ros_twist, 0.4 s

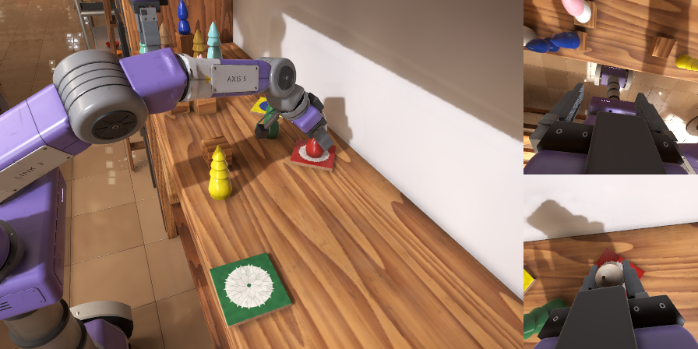R 743 -107 50, 64 5 -77, 9 -100 0, 42. L 417 104 226, 0 0 -100, 0 -100 0, 94. Camera 337 -653 460, 34 71 -62, 92 -40 5

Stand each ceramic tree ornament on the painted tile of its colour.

right_twist: {linear: {x: 0.000, y: 0.000, z: 0.000}, angular: {x: 0.00, y: 0.00, z: 0.00}}
right_gripper: {position: 0.075}
left_twist: {linear: {x: 0.000, y: 0.000, z: 0.000}, angular: {x: 0.00, y: 0.00, z: 0.00}}
left_gripper: {position: 0.094}
